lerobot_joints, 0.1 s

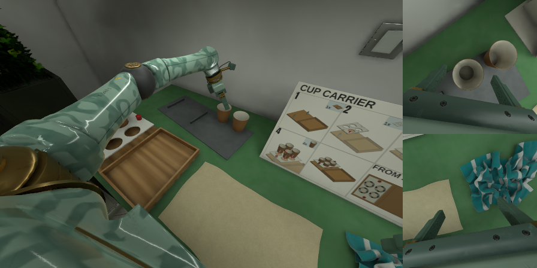R joints 85 67 -60 132 145 -133 113, 380 -283 176, 0 0 -100, 0 -100 0, 110. L joints 100 34 -90 48 129 -80 -18, 710 277 128, 27 -34 -90, -78 -63 0, 93. Torso joints 255. Base. Head 34 46. Camera 168 45 490, 57 39 -72, 56 -83 0
{"right_j1.pos": 84.9, "right_j2.pos": 67.3, "right_j3.pos": -59.9, "right_j4.pos": 132.2, "right_j5.pos": 144.6, "right_j6.pos": -133.2, "right_j7.pos": 113.2, "right_grip.pos": 100, "left_j1.pos": 99.8, "left_j2.pos": 33.8, "left_j3.pos": -90.5, "left_j4.pos": 48.0, "left_j5.pos": 129.4, "left_j6.pos": -80.0, "left_j7.pos": -17.5, "left_grip.pos": 85, "t1.pos": 254.5, "forward.pos": 0.0, "left.pos": 0.0, "turn_left.pos": 0.0, "pan.pos": 34.4, "tilt.pos": 45.9}

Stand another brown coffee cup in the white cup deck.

{"right_j1.pos": 84.9, "right_j2.pos": 67.2, "right_j3.pos": -59.9, "right_j4.pos": 132.2, "right_j5.pos": 144.6, "right_j6.pos": -133.2, "right_j7.pos": 113.2, "right_grip.pos": 100, "left_j1.pos": 99.1, "left_j2.pos": 33.6, "left_j3.pos": -90.4, "left_j4.pos": 47.6, "left_j5.pos": 129.0, "left_j6.pos": -79.4, "left_j7.pos": -18.1, "left_grip.pos": 85, "t1.pos": 254.5, "forward.pos": 0.0, "left.pos": -0.1, "turn_left.pos": 0.0, "pan.pos": 34.4, "tilt.pos": 45.9}
